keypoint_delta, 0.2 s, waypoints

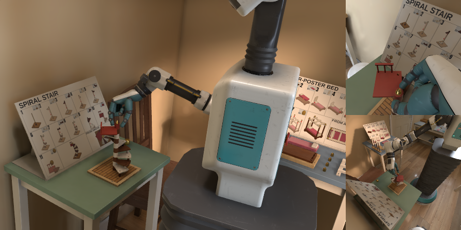R -135 662 1311, -10 88 -47, -98 0 21, 11, tips 16 28 125, 16 66 126, 7 44 67, -10 42 59, -22 41 54. Base. Camera 872, 4 42 91, 99 -10 0

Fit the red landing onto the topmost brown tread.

R503480515505501501497502503t500501500i500501500m500500502r500500502l500500502 B500500500
